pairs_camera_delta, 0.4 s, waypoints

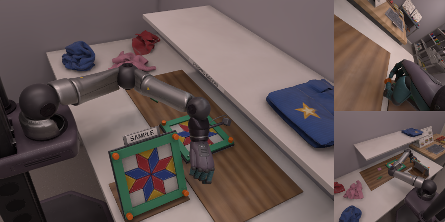R 112 224 990, -16 78 61, 26 63 -73, 5, tips 18 32 107, 18 60 108, 6 44 66, -10 40 58, -21 40 53. Base. Camera 851, 7 -77 -64

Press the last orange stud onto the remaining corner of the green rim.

position x=-23 y=-63 z=+54 rotation rx=+1.0 ry=-12.6 rz=-10.5 grip=-5 thumb thumb_x=+1 thumb_y=+12 thumb_z=-7 index index_x=+3 index_y=-13 index_z=-8 middle middle_x=+0 middle_y=+1 middle_z=-2 ring ring_x=+0 ring_y=+1 ring_z=-2 little little_x=+0 little_y=+1 little_z=-2 | base forward=+0 left=+0 turn_left=+0.0
